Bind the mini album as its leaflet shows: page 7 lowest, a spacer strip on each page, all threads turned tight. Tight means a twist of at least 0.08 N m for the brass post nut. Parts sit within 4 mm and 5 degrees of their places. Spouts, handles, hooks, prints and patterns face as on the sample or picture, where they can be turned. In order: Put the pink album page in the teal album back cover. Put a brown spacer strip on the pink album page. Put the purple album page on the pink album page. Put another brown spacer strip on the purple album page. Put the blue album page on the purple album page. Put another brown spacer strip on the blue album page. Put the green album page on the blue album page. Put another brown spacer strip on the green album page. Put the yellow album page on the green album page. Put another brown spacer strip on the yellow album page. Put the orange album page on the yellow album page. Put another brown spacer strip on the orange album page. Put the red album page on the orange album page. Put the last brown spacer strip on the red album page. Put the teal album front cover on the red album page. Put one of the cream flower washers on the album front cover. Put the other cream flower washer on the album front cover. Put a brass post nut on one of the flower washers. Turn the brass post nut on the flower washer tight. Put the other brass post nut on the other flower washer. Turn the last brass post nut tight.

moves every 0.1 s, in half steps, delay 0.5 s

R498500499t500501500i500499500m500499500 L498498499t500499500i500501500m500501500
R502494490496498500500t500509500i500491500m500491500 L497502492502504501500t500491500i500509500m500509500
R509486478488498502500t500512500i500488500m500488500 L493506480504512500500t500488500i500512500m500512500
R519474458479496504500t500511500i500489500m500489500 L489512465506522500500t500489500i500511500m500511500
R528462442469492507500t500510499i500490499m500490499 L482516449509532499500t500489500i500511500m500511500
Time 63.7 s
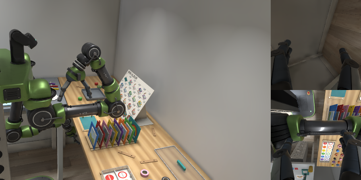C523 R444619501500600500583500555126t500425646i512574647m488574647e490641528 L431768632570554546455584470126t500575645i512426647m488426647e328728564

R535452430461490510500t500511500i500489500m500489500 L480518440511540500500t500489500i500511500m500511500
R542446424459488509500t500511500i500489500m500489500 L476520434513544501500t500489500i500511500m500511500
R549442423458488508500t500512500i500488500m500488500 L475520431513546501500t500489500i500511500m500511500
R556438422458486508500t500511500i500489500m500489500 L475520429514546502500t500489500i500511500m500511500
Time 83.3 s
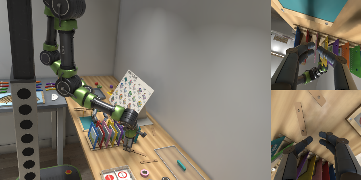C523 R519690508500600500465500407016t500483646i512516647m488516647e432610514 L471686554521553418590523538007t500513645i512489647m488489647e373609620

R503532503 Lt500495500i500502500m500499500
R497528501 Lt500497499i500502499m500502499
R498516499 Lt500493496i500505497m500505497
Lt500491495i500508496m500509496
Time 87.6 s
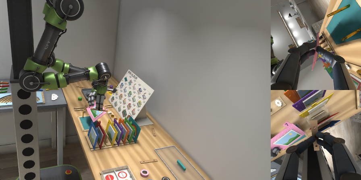C523 R467651542497599488502488401002t500490645i512509647m488509647e393601498 L452673587493530405547585523000t500508645i512493646m488493646e371609610

L480516502482500544500i500509496m500508496
L480518500483498541500
L485530500488500530500
L491538501493500517500
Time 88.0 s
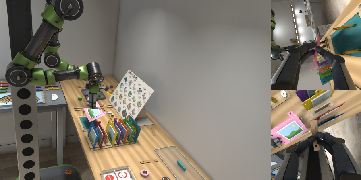C523 R460650543500600496505496400002t500490645i512509647m488509647e382594493 L448675588487515402519597512000t500508645i512493647m488493646e380610613

L496532500
L498518499
hold
hold
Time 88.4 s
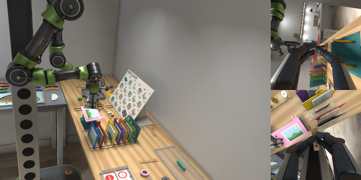C523 R460650543500600496505496400002t500490645i512509647m488509647e382594493 L445677589486503401497600503000t500508645i512493647m488494646e386610616

hold
hold
hold
hold
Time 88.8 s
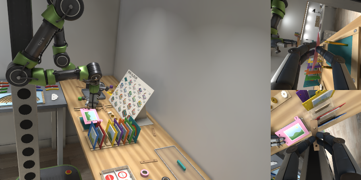C523 R460650543500600496505496400002t500490645i512509647m488509647e382594493 L444682589486500401492600501000t500508645i512493647m488494646e392610618

R500502500
hold
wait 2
L496506509496500500500
L496510520494500500500
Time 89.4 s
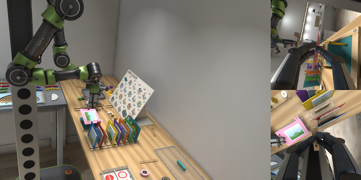C523 R460650543500600496505496400002t500490645i512509647m488509647e382594493 L444682589485500401492600501000t500508645i512493647m488494646e392610618

L496512526492502499500
L496512524494502500500
L496514516499502502500
L497516507505500504500
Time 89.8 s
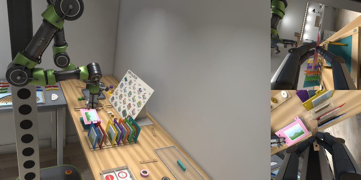C523 R460650543500600496505496400002t500490645i512509647m488509647e382594493 L444682589485500401492600501000t500508645i512493647m488494646e392610618

L497516501509500504500
L500516500514500504500
L498518499519502501500
L500518500524502499500
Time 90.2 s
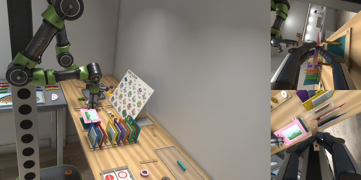C523 R460651543500600496505496400002t500490645i512509647m488509647e382594493 L443684593485496401492600497000t500508645i512493647m488494646e397609621

L498520499529502497500
L499520497533502494500t500492497i500510495
L499518497534504492500
L499514497532504492500
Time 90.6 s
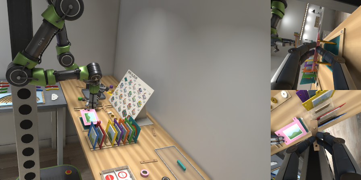C523 R460651543500600496505496400002t500490645i512509647m488509647e382594493 L443687593485501401490599502000t500508645i512493647m488494646e398609621

L499512497530504491500
L501510498530502491500
L500510500530502491500
L498510499528502490500t500493497i500506497m500505498
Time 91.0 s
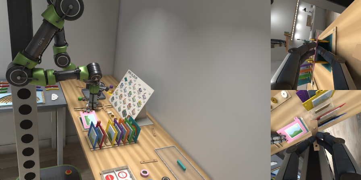C523 R460651543500600496505496400002t500490645i512509647m488509647e382594493 L443691593483518403492598520000t500508645i512494646m488494646e393610618

L498510499524504490500t500497499i500502499m500502499
L499508497518502492500t500501500i500499500m500499500
Lt500502500i500498500m500498500
L500504500505500498500t500504500i500497500m500497500
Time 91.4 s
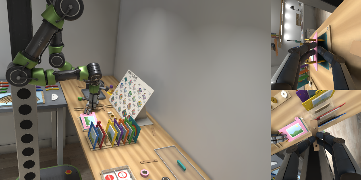C523 R460651543500600496505496400002t500490645i512509647m488509647e382594493 L443694593483536408497593537000t500509646i512494646m488494646e385610615

Li500498500m500498500
hold
Lt500505501
Lt500506501
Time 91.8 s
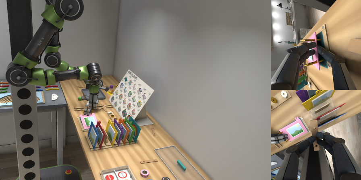C523 R460650543500600496505496400002t500490645i512509647m488509647e382594493 L443695593484549415503587550000t500509646i512492646m488492646e380610614

R496506509500496500500 L500502506500500500500t500507501
R487516527500492500500 L498502514503500499500t500508502
R475532550502486501500 L498502525504502500500t500508502
R463546573503480499500 L497500529506502500500t500508502i500501499
R454556589503476499500 L497492529509500499500
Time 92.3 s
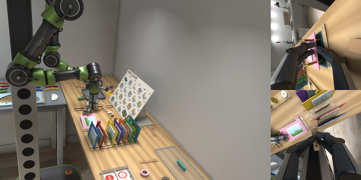C523 R460651543500600496505496400002t500490645i512509647m488509647e382594493 L443695593484551415503586551002t500509645i512490646m488489646e378610614

R448562600504474500500 L496480524513500499500t500506502
R446564603504472502500 L508466527514504493500
R444566604504472502500 L531454535511508485500t500499500i500499501
R444564603504472502500 L557452545506514476500t500496499
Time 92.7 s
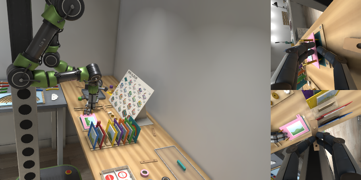C523 R457654548500600496510496401002t500490645i512509647m488509647e385594488 L443695595484553417504585553005t500512645i512490646m488489646e378610613

R448562600504474500500 L580458553498518469500t500495499i500498501m500499500
R457556582504478502500 L594466556492520466500
R470550557504486502500 L594470554490520468500
R483538530502492501500 L582474547490518472500
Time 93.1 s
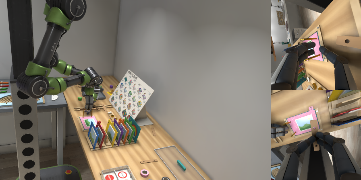C523 R449665564500600497525497403002t500490645i512509647m488509647e404598477 L444692600485559421506580559011t500518647i512491645m488489646e376610612

R491522511 L561480536492514477500
L538486522495508485500
R498500499502500501500
L506496502500500496500
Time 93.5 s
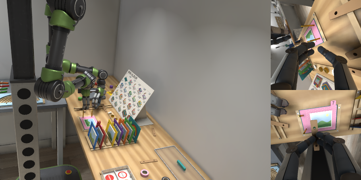C523 R441675580501600498539498408002t500490645i512509647m488509647e420604483 L457685609487561422526578556007t500513646i512489646m488489646e381610614

hold
hold
R498500499
hold
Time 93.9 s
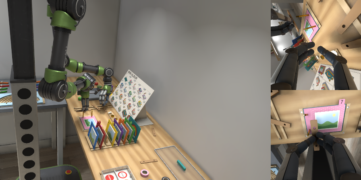C523 R439679583501600499541499409002t500490645i512509647m488509647e422606486 L468682615488559420540577550007t500513646i512489646m488489646e391610618

hold
hold
L499498497
hold
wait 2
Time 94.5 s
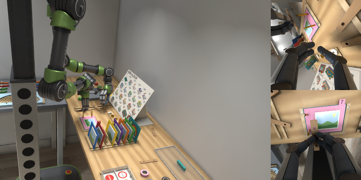C523 R439679583500600500541500409002t500490645i512509647m488509647e422605486 L468682615489559420541576550007t500513646i512489646m488489646e391610618

R506500511 L498500499
R512502524
R520504536
R521506539
R520506536
R516504530
R508508518
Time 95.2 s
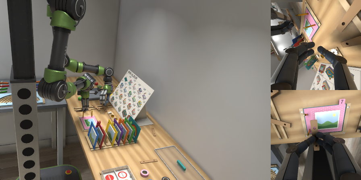C523 R439679583500600500541500409002t500490645i512509647m488509647e422606487 L468682615489559420541576550007t500513646i512489646m488489646e391610618

R503512508
R500516500
R498520499
R498530499
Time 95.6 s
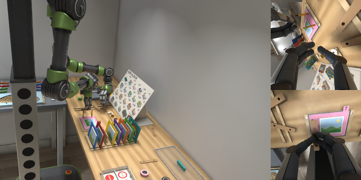C523 R443680590500600499541499409002t500490645i512509647m488509647e424608495 L468682615489559420541576550007t500513646i512489646m488489646e391610618

R498542499
R498552499
R498556499
R498550499t500506497i500494497m500494497
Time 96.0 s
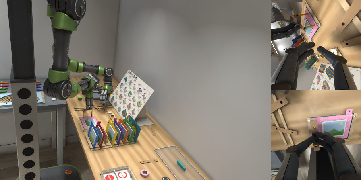C523 R444682592500600499541499409002t500490645i512509647m488509647e424608496 L468682615489559420541576550007t500513646i512489646m488489646e391610618

R498540499t500499499i500501499m500501499
R498524499t500494500i500505500m500505500
Rt500494500i500506500m500506500
Rt500494501
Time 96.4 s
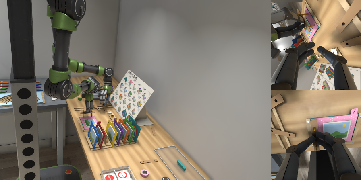C523 R444688592500600499541499409002t500490645i512509647m488509647e425609498 L468682615489559420541576550007t500513646i512489646m488489646e391610618

Rt500498501
hold
hold
R499486497
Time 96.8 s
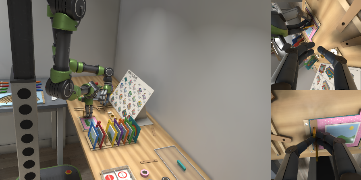C523 R444696592500600499541499409004t500489645i512510646m488510646e426609500 L468682615489559420541576550007t500513646i512489646m488489646e391610618

R499470497 L500498496
R498444499 L504498484499502493500
R501424498t500498500i500502500m500502500 L509498467500504485500
R509410489 L515498448499506471500
R524408473 L522498431500508463500
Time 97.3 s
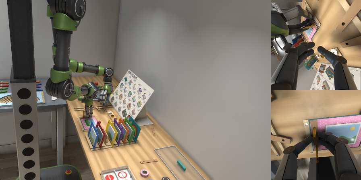C523 R444696592500600500541500409014t500484646i512515646m488515646e426609500 L468682615489559420541576550007t500513646i512489646m488489646e391610618

R549422449500502500500 L527498420500508459500
R574442427 L531498415499508456500
R589458411500504500500 L529500415499508456500
R596464405 L529500415498508454500
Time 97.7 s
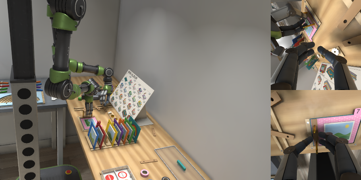C523 R444689592500600500541500409014t500484646i512515646m488515646e425609498 L469682613490559420543575550007t500513646i512489646m488489646e390610617

R598466404498504499500 L529500415498508454500
R599466403 L529498415498508454500
R599468403498504499500 L529500415499508454500
R599468403499504497500 L530502413499508456500
